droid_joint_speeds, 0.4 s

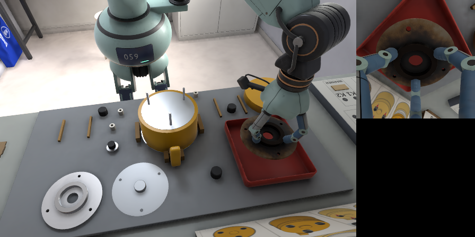R joints -28 57 50 -4 66 -80, 580 316 88, 0 0 -100, -34 94 0, 64, tips 0 -40 146, 35 20 146, -35 20 146. Torso joints 273. Base. Camera 881 52 518, -66 9 -74, 16 99 -2

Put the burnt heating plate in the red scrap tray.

[-0.01, 0.09, -0.10, 0.00, 0.01, 0.01, 0.65, 0.000, 0.000, 0.000, 0.000, 0.000, 0.000, 0.000, 0.000, 0.000, 0.000, 0.000, 0.000, 0.000]
